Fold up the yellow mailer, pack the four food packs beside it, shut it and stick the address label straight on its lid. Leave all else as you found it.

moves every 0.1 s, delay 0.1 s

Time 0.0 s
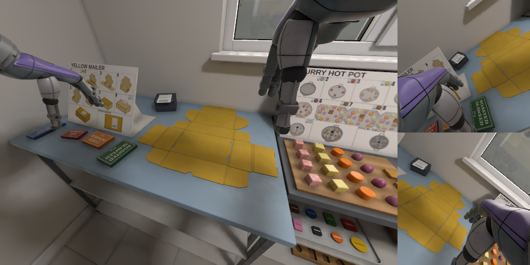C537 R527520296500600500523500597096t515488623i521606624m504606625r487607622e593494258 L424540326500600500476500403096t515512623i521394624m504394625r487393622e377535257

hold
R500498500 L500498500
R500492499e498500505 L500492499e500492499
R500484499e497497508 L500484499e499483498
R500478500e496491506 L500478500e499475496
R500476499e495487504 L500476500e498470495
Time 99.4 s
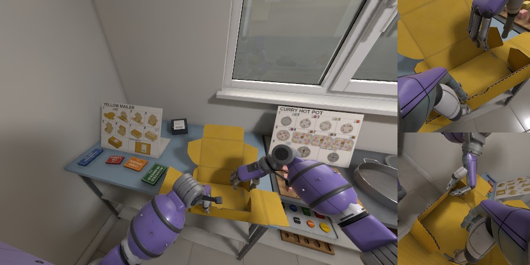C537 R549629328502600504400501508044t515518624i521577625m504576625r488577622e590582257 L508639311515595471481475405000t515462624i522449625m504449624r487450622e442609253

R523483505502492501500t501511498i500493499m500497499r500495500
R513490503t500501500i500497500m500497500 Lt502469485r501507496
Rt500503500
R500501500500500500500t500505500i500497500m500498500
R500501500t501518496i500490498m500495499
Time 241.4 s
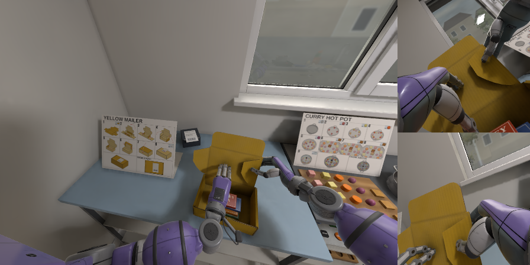C537 R556609338421548538529475592006t516535622i521559625m504553623r487553622e609577229 L528626332524563574481578440096t517508623i521396625m504394625r488393622e439607262

Rt500509497i499484494m500497499 Lt500505498i499500500m501501501r500501500
Rt500504499i500493498m500499500r500500499 Lt499495500i500506500m500507500r500506500
Rt500499500i501501500m499501500r500502500 Lt498489501i500511500m500512500r500512500
Rt500498500i501502500m500502500r500503500 Li500512500m500513500
Rt500498500i500503500m500503500r500504501 Lt499491501i500511500m500512500r500510499
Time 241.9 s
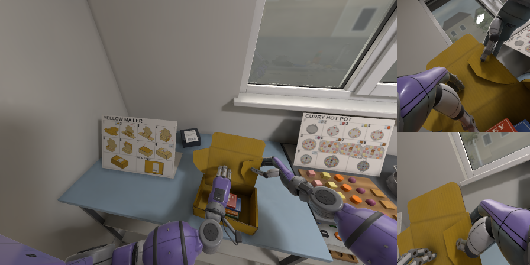C537 R556609337421548538529475592005t517535622i521559625m504552623r487552622e609577228 L528627332523564574481577439082t515501624i521406625m504403625r488402622e439607261

Rt499497500i500502500m500504500r500504500 Lt500498499i500513500m500512500r500511500
Rt499496500i500503499m500504500r500504500 Lt500499498i500512500m500512500r500511500
Rt498487502i500511500m500514502r500513500 Lt500494500i500505500m500510500r500512500
Rt498478502i500519500m500520502r500518500 Lt500489500i500503500m500505500r500505500
Rt498471501i500521500m500523502r500522500 Lt500497500i500503500m500501500r500505500
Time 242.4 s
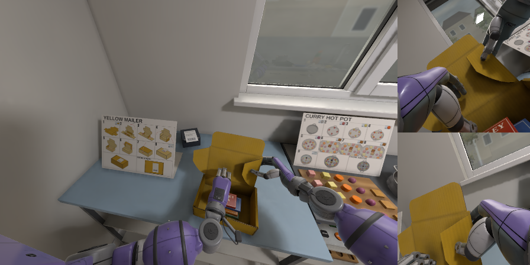C537 R556609337421548538529475592025t516526623i521568625m504563624r487563622e609577228 L528627332523564573481577439057t515492625i521420625m504420625r488419622e439607262

Rt499468498i500518500m500517501r500522500 Lt501488499i500510499m500504499
Rt500469495i500515500m500519500r501517500 Lt500498500i500501500m500501500
Rt502474494i500514500m500519500r500517499 Lt500494500i500502500m500502500
Rt498482494i500512500m500520500r500516499 Lt499501500i500495500m500499500
Rt500491497i500509500m500514500r500516499
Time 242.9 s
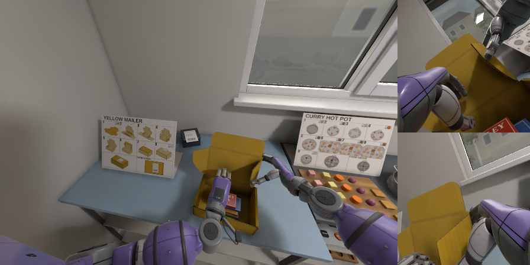C537 R556609337421548538529475592096t516480619i521597625m504596626r488594622e609577228 L528627332523564573481577439044t515483625i521425625m504423625r488422622e439607262

Rt501501501r500510500 Lm500499500
Rt501510505i500504499 Lt500501500
Rt501513506
Rt500513505
R501501498t500510504 L500496499
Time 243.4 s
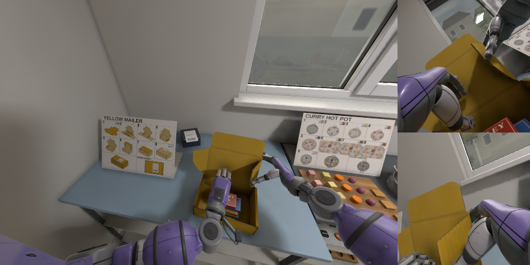C537 R556609337421548538529475592096t515484622i521606624m504606626r487607622e609577228 L528627332523564573481577439047t515484624i521422625m504422625r488422622e439607262

R504501494 L499490497
R506500491t500505502 L495483491
R507500489 L489479482
R509500490t499500500 L484476480499500499500
R511500491t500497499 L482474487497501497500e477494498
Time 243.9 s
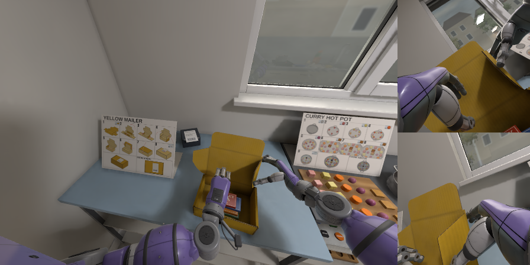C537 R558609333421548538529475592096t515493624i521606624m504606626r487607622e610578224 L525619327524564573481577439047t515484624i521422625m504422625r488422622e435607259

R514500490t500496499 L480472503494503494500e473489510
R519501489t500496499 L478471521490505491500e470482520
R525501488501501500500 L477471529487506490500e469477525
R530499488504501500500 L478469529486506489500e470473527
R520499489509502500500 L479470528485506490500e472470528
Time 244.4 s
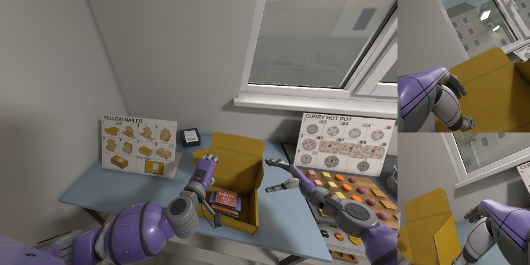C537 R569609327422548539530474592096t515488623i521606624m504606626r487607622e609580215 L514604333538571559486568428047t515484624i521422625m504422625r488422622e421599266

R501496493514505499500 L482470527485506491500e474466528
R488494495516507496500 L484473528485506492500e476462528
R483492495515509494500 L485474530484507493500e479459527
R481491495513511493500 L488478532484509494500
R480489495510512491500 L491481533485510494500
